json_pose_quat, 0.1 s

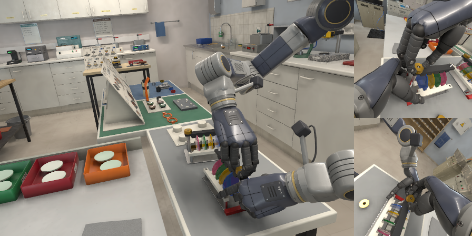R 476 -3 964, 0 -1 -100, 0 100 -1, 17, tips 13 30 124, 24 63 125, 6 62 125, -10 40 61, -21 40 56. L 475 -6 897, 1 -76 -64, -100 -1 -1, 61, tips 15 4 124, 16 -98 126, 6 -45 63, -11 -43 56, -22 -42 51. Base. Camera 712 428 1274, -21 -91 -35, -96 25 -8
{"right": {"position": [0.476, -0.003, 0.964], "rotation": [0.000, -0.001, -1.000, 0.003], "gripper": 0.017, "thumb": [0.013, 0.030, 0.124], "index": [0.024, 0.063, 0.125], "middle": [0.006, 0.062, 0.125], "ring": [-0.010, 0.040, 0.061], "little": [-0.021, 0.040, 0.056]}, "left": {"position": [0.475, -0.006, 0.897], "rotation": [0.294, 0.643, -0.639, 0.302], "gripper": 0.061, "thumb": [0.015, 0.004, 0.124], "index": [0.016, -0.098, 0.126], "middle": [0.006, -0.045, 0.063], "ring": [-0.011, -0.043, 0.056], "little": [-0.022, -0.042, 0.051]}, "base": [0.000, 0.000, 0.000]}

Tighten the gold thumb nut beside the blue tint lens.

{"right": {"position": [0.476, -0.002, 0.964], "rotation": [0.001, -0.204, -0.979, 0.000], "gripper": 0.002, "thumb": [0.017, 0.046, 0.119], "index": [0.023, 0.056, 0.123], "middle": [0.005, 0.054, 0.122], "ring": [-0.010, 0.040, 0.059], "little": [-0.021, 0.041, 0.054]}, "left": {"position": [0.475, -0.007, 0.896], "rotation": [0.296, 0.643, -0.639, 0.300], "gripper": 0.046, "thumb": [0.015, -0.029, 0.125], "index": [0.016, -0.061, 0.127], "little": [-0.022, -0.042, 0.050]}}
